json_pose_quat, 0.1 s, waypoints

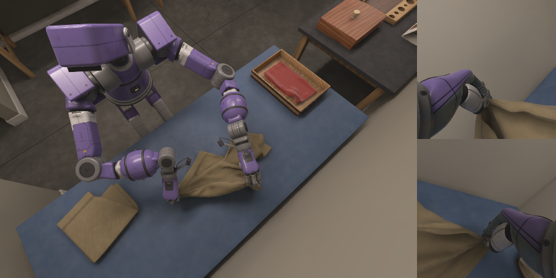R 574 -154 102, 5 -4 -100, 76 -65 7, 0, tips 11 49 120, 22 55 125, 3 59 126, -12 51 122. L 745 111 198, 53 -22 -82, -76 31 -57, 0, tips 11 -49 120, 22 -54 124, 4 -60 125, -12 -52 122. Base. Camera 779 -103 1059, -31 23 -92, 64 77 -3
{"right": {"position": [0.574, -0.154, 0.102], "rotation": [0.030, 0.907, 0.419, 0.015], "gripper": 0.000, "thumb": [0.011, 0.049, 0.120], "index": [0.022, 0.055, 0.125], "middle": [0.003, 0.059, 0.126], "ring": [-0.012, 0.051, 0.122]}, "left": {"position": [0.745, 0.111, 0.198], "rotation": [0.168, -0.531, 0.793, -0.249], "gripper": 0.000, "thumb": [0.011, -0.049, 0.120], "index": [0.022, -0.054, 0.124], "middle": [0.004, -0.060, 0.125], "ring": [-0.012, -0.052, 0.122]}, "base": [0.000, 0.000, 0.000]}

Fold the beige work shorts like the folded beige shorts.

{"right": {"position": [0.544, -0.199, 0.095], "rotation": [0.034, 0.893, 0.448, 0.018], "thumb": [0.020, 0.074, 0.105], "index": [0.019, 0.034, 0.115], "middle": [0.004, 0.046, 0.120], "ring": [-0.012, 0.050, 0.122]}, "left": {"position": [0.732, 0.072, 0.157], "rotation": [0.181, -0.526, 0.788, -0.266], "thumb": [0.020, -0.075, 0.105], "index": [0.020, -0.037, 0.116], "middle": [0.005, -0.048, 0.120]}}
